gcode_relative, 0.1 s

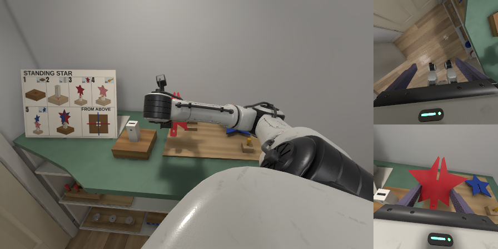R 427 -525 144, 33 -73 -60, -91 -41 0, 89. L 440 25 302, 0 0 -100, 0 -100 0, 128. Base. Head -60 35. Camera 114 -76 490, 41 -71 -57, -86 -50 0

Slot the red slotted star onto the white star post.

T1 G91 G1 X6.8 Y4.1 Z5.0 A-0.9 B-0.4 C-0.2 S78.8
